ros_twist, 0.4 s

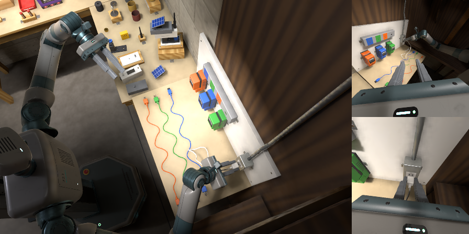R 800 -243 158, 78 0 -62, 0 -100 0, 24. L 466 266 399, 38 -80 -47, -75 -56 35, 39. Base. Camera 522 -335 1278, 10 34 -93, 93 -37 -3

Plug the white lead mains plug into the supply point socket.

right_twist: {linear: {x: 0.022, y: -0.001, z: 0.001}, angular: {x: 0.00, y: 0.00, z: 0.00}}
right_gripper: {position: 0.000}
left_twist: {linear: {x: -0.001, y: 0.000, z: 0.000}, angular: {x: 0.00, y: 0.00, z: 0.00}}
left_gripper: {position: 0.039}
cmd_vel: {linear: {x: 0.000, y: 0.000}, angular: {z: 0.000}}
